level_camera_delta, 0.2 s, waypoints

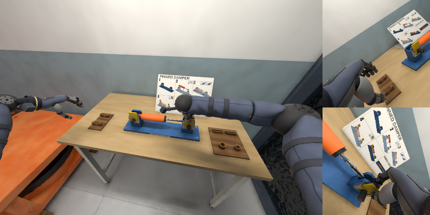R 162 422 447, 36 93 -1, 16 -5 99, 12, tips 15 34 125, 23 60 126, 6 60 125, -10 42 58, -22 40 53. L -466 365 453, 25 93 25, -36 34 -87, 62, tips 15 -9 124, 21 -86 125, 4 -85 125, -13 -86 121, -27 -88 109. Head 1 37. Camera 568, 0 60 80, 100 0 0

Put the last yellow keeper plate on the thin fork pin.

R500500500500500500502t500499500i500501500m500501500r500499506l501499505 Lt500500500i500499500m500500500r500500500
